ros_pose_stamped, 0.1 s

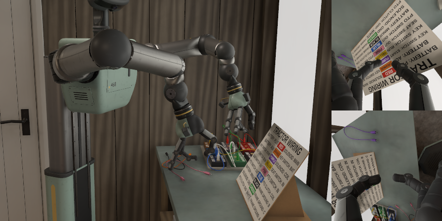R 505 -132 235, 36 9 -93, -88 -28 -38, 22, tips 0 -21 129, 23 102 129, 0 19 131, -23 102 130. L 593 199 272, 38 -3 -93, 43 89 15, 21, tips 0 20 145, 23 -103 129, 0 -18 147, -23 -101 131. Base. Camera 825 -1216 606, -37 91 -19, 92 38 1
right_pose: {position: {x: 0.5054, y: -0.1318, z: 0.2346}, orientation: {x: -0.790, y: 0.583, z: -0.122, w: 0.148}}
right_gripper: {position: 0.0220}
right_thumb: {thumb_x: 0.0000, thumb_y: -0.0208, thumb_z: 0.1287}
right_index: {index_x: 0.0230, index_y: 0.1025, index_z: 0.1291}
right_middle: {middle_x: 0.0000, middle_y: 0.0189, middle_z: 0.1307}
right_ring: {ring_x: -0.0230, ring_y: 0.1021, ring_z: 0.1295}
left_pose: {position: {x: 0.5935, y: 0.1992, z: 0.2721}, orientation: {x: 0.231, y: 0.954, z: 0.033, w: 0.190}}
left_gripper: {position: 0.0208}
left_thumb: {thumb_x: 0.0000, thumb_y: 0.0201, thumb_z: 0.1450}
left_index: {index_x: 0.0230, index_y: -0.1026, index_z: 0.1290}
left_middle: {middle_x: 0.0000, middle_y: -0.0184, middle_z: 0.1467}
left_ring: {ring_x: -0.0230, ring_y: -0.1009, ring_z: 0.1307}
base: {forward: 0.0000, left: 0.0000, turn_left: 0.000}

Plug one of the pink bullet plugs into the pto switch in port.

right_pose: {position: {x: 0.5054, y: -0.1323, z: 0.2345}, orientation: {x: -0.790, y: 0.583, z: -0.122, w: 0.148}}
right_gripper: {position: 0.0222}
right_thumb: {thumb_x: 0.0000, thumb_y: -0.0213, thumb_z: 0.1293}
right_index: {index_x: 0.0230, index_y: 0.1025, index_z: 0.1290}
right_middle: {middle_x: 0.0000, middle_y: 0.0186, middle_z: 0.1311}
right_ring: {ring_x: -0.0230, ring_y: 0.1027, ring_z: 0.1297}
left_pose: {position: {x: 0.5936, y: 0.1988, z: 0.2722}, orientation: {x: 0.232, y: 0.954, z: 0.033, w: 0.189}}
left_gripper: {position: 0.0212}
left_thumb: {thumb_x: 0.0000, thumb_y: 0.0206, thumb_z: 0.1447}
left_index: {index_x: 0.0230, index_y: -0.1035, index_z: 0.1283}
left_middle: {middle_x: 0.0000, middle_y: -0.0188, middle_z: 0.1468}
left_ring: {ring_x: -0.0230, ring_y: -0.1032, ring_z: 0.1285}
base: {forward: 0.0000, left: -0.0002, turn_left: 0.005}
